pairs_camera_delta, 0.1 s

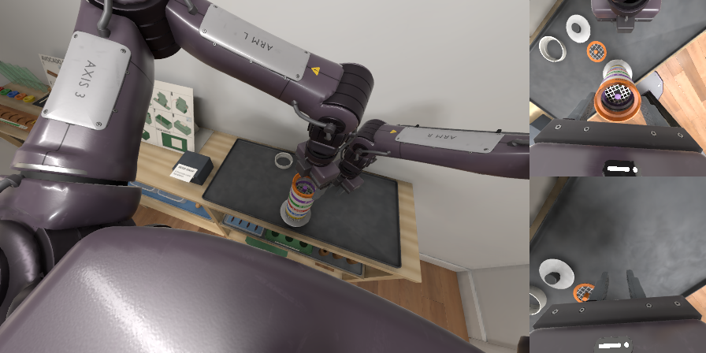R 271 49 681, 0 54 84, 49 73 -47, 32. L 123 19 506, 0 54 84, 42 77 -49, 80. Base. Camera 671, 0 -54 -84

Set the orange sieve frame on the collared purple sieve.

R: position x=+0 y=+0 z=+0 | L: position x=+0 y=+0 z=+0 grip=+12 | base forward=+0 left=+0 turn_left=+0.0
